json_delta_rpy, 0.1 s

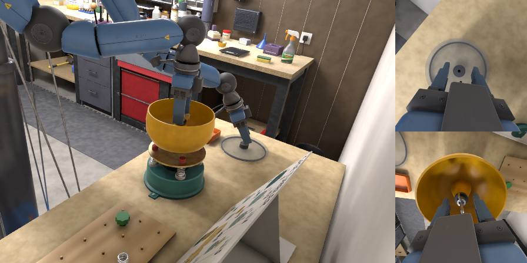R 518 175 223, 0 0 -100, 33 -94 0, 58. L 614 502 56, 44 23 -87, 47 -88 0, 54. Camera 904 -464 572, -40 79 -47, 85 51 12

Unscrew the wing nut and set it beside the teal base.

{"right": {"position": {"x": 0.0, "y": -0.3, "z": 0.1}, "rotation": {"roll": 0.0, "pitch": 0.0, "yaw": -0.3}, "grip": 0.22}}
